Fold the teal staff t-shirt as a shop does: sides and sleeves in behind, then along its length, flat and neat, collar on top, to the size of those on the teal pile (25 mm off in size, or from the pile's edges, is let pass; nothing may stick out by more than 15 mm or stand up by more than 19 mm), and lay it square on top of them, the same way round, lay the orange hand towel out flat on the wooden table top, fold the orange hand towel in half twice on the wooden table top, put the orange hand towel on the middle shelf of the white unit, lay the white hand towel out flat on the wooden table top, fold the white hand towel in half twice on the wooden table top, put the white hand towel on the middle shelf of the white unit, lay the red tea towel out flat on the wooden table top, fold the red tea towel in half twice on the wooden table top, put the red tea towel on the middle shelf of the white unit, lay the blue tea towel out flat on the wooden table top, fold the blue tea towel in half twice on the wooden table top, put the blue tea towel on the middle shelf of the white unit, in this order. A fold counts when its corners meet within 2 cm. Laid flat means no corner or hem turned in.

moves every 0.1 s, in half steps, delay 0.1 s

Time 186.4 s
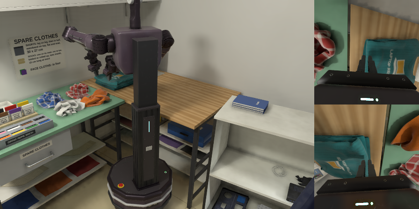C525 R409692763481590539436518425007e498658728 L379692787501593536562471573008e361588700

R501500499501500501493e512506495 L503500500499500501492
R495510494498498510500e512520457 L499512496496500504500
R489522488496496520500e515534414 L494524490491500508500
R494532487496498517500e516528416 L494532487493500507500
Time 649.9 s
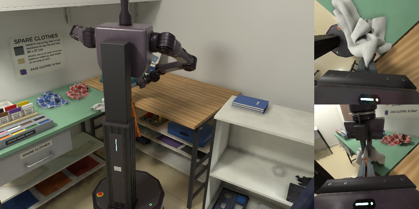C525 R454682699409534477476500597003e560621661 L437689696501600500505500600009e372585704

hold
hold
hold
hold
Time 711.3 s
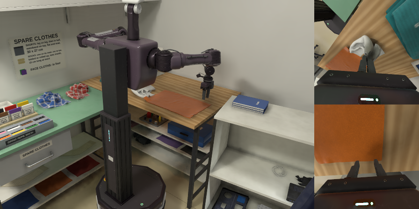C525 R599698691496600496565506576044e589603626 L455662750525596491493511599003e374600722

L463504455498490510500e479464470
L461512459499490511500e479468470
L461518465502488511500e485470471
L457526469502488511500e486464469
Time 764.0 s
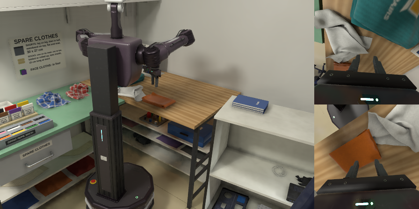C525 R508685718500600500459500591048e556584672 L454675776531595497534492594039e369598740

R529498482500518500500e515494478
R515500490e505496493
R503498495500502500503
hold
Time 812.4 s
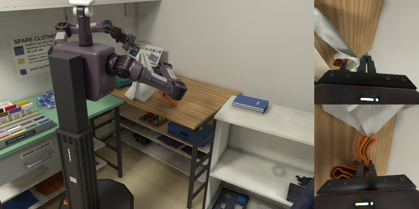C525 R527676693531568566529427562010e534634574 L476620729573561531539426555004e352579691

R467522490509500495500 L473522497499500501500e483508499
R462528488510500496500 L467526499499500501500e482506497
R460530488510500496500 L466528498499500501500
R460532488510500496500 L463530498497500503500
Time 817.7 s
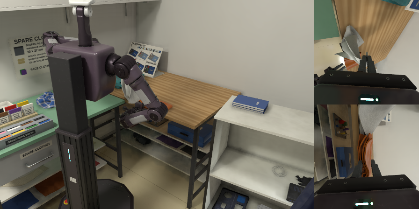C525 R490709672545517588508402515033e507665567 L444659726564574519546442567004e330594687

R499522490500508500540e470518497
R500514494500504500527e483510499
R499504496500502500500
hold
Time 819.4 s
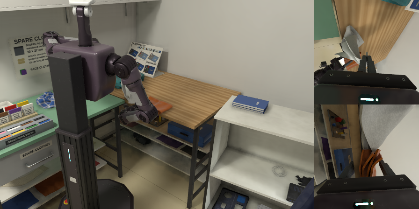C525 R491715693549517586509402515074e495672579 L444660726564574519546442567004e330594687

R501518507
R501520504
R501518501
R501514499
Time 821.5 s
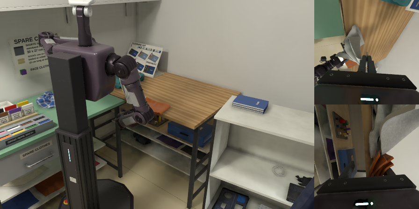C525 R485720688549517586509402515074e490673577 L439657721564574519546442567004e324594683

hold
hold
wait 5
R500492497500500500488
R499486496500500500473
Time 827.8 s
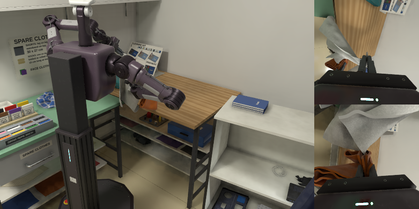C525 R490668667524547585512412545011e530637552 L450617691560565547536426557004e339567682

hold
L499498499501498499500
L499498499
hold
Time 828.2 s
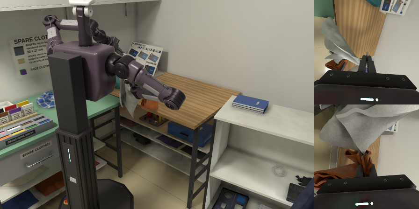C525 R490668667524547585513412545011e530637552 L450617691559565548535426557004e339567682

hold
hold
hold
hold
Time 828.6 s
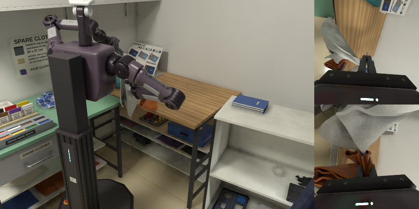C525 R490668667524547585513412545011e530637552 L450617691559565548535426557004e339567682

hold
hold
hold
hold
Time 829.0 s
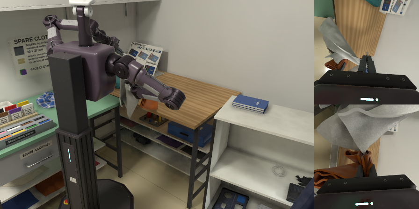C525 R490668667524547585513412545011e530637552 L450617691559565548535426557004e339567682

hold
hold
hold
hold
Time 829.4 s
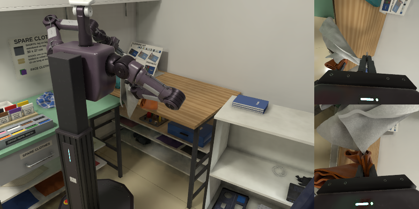C525 R490668667524547585513412545011e530637552 L450617691559565548535426557004e339567682

hold
hold
hold
hold
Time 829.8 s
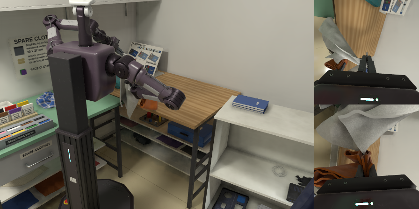C525 R490668667524547585513412545011e530637552 L450617691559565548535426557004e339567682

hold
hold
hold
hold
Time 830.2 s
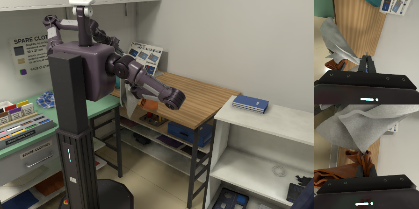C525 R490668667524547585513412545011e530637552 L450617691559565548535426557004e339567682

hold
hold
hold
hold
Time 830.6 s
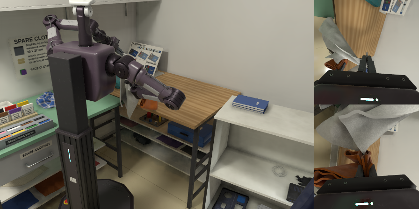C525 R490668667524547585513412545011e530637552 L450617691559565548535426557004e339567682

B499496499
B497489496
B495481493
B494474490
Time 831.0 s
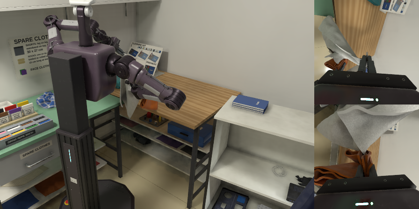C525 R493668664525547585513412545011e533637548 L453617689560565547535426557004e344567680

B492467488
R500500494 B490461485
B489455483
L499498496 B487450482
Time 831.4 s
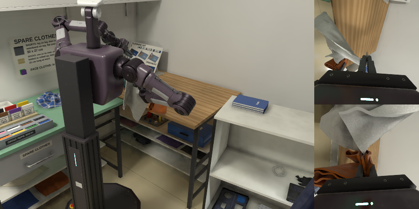C525 R513668646529547583515412544011e545637531 L475617673562565544538426555004e362567672

B486446480
B485442478
B484439477
B484438477
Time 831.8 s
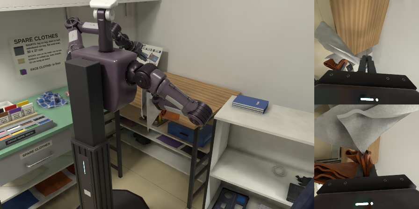C525 R538668621534547581518412543011e561637505 L502617650565565540542426552004e387567657

B484437477
B484437477
B484438477
B484440477
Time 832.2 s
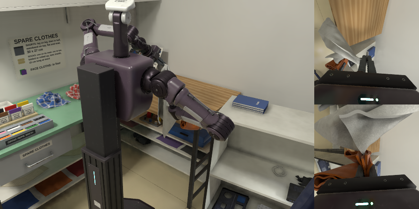C525 R562668593540547579521412542011e577637476 L528617625568565535545426549004e415567640

B485443479
B486447480
L494498502500502500500 B487451482
B489457484
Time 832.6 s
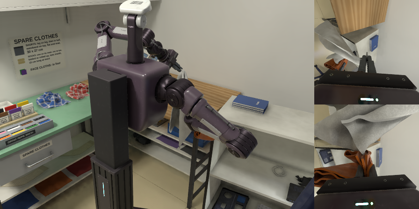C525 R581668568544547576523412541011e589637450 L549617602570565531549426546004e437567623

B491463486
B492469488
B494476491
B496483494
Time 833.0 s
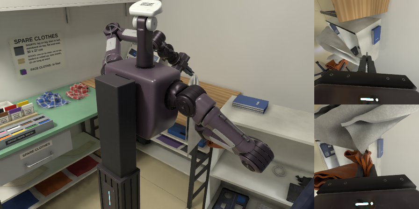C525 R590668554547547575525412540011e595637434 L559617589571565528550426544004e449568613

B498491497
hold
hold
hold
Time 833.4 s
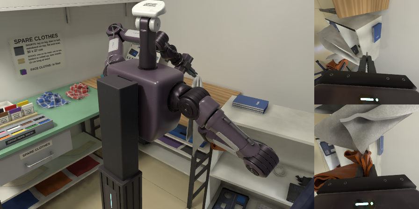C525 R591668553547547575525412540011e596637431 L560617588571565528550426544004e451568611

L499498496
hold
hold
hold
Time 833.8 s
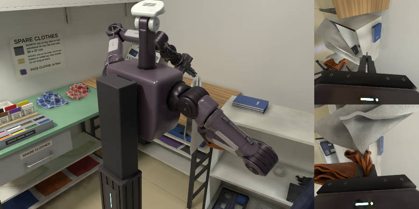C525 R591668553547547575525412540011e596637431 L560617588571565528550426544004e451567611

hold
hold
hold
hold
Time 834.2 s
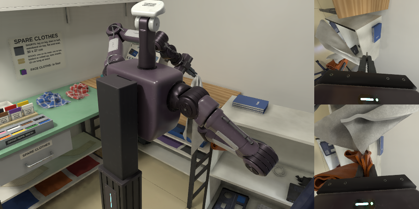C525 R591668553547547574525412540011e596637431 L560617588571565528550426544004e451567611

hold
hold
hold
hold
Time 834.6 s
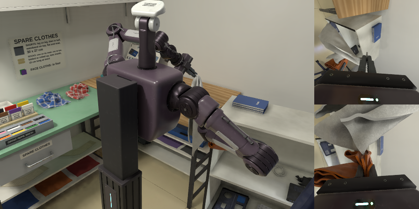C525 R591668553547547575525412540011e596637431 L560617588571565528550426544004e451567611

hold
hold
hold
hold
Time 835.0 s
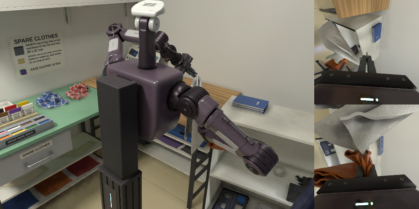C525 R591668553547547575525412540011e596637431 L560617588571565528550426544004e451567611

hold
hold
hold
hold
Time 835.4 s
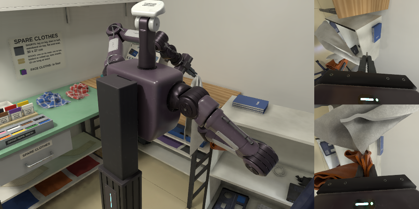C525 R591668553547547575525412540011e596637431 L560617588571565528550426544004e451567611

hold
hold
hold
hold
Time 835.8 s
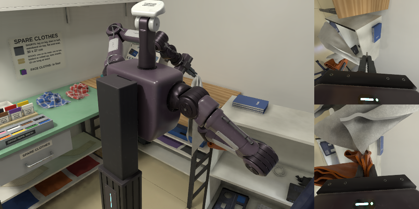C525 R591668553547547575525412540011e596637431 L560617588571565528550426544004e451567611

hold
hold
hold
hold
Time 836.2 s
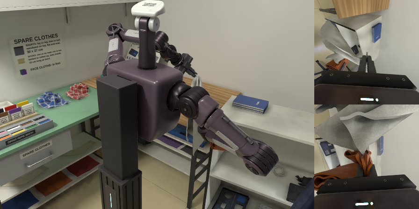C525 R591668553547547575525412540011e596637431 L560617588571565528550426544004e451567611

hold
hold
hold
hold
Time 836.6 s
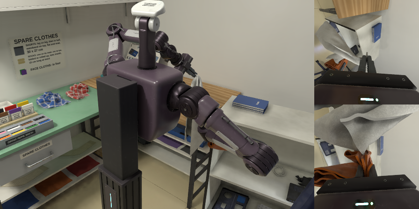C525 R591668553547547575525412540011e596637431 L560617588571565528550426544004e451567611

hold
hold
hold
hold
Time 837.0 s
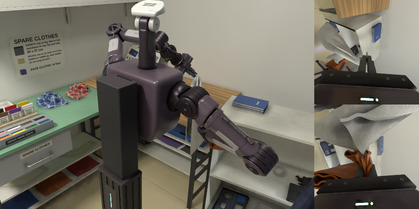C525 R591668553547547575525412540011e596637431 L560617588571565528550426544004e451567611

hold
hold
hold
hold
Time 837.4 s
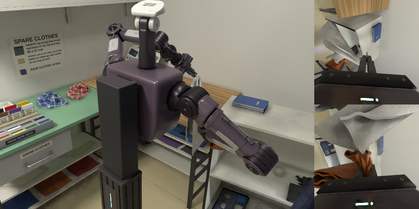C525 R591668553547547575525412540011e596637431 L560617588571565528550426544004e451567611

hold
hold
hold
hold
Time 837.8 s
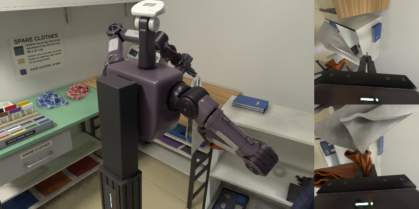C525 R591668553547547575525412540011e596637431 L560617588571565528550426544004e451567611

hold
hold
hold
hold
